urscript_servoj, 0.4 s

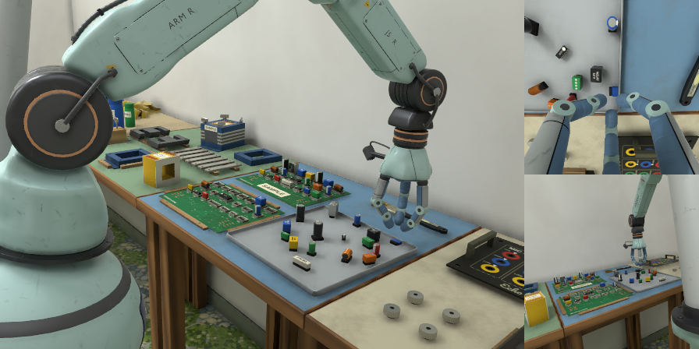R joints 5 37 86 0 48 17, 536 -58 53, -2 -2 -100, 92 -38 -2, 16, tips 0 -16 147, 14 8 146, -14 7 147. Torso joints 222. Base. Camera -108 -641 411, 48 82 -31, 87 -49 3
servoj([0.0950, 0.6524, 1.4943, -0.0028, 0.8447, 0.3021])
rq_move(227)
set_thumb([0.000, -0.016, 0.147])
set_index([0.014, 0.008, 0.146])
set_middle([-0.014, 0.007, 0.147])
set_torso([0.222])
set_base([0.000, 0.000, 0.0000])

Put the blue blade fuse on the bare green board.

servoj([0.0990, 0.6266, 1.5392, 0.0091, 0.8099, -0.0308])
rq_move(226)
set_index([0.014, 0.008, 0.147])
set_middle([-0.014, 0.008, 0.147])
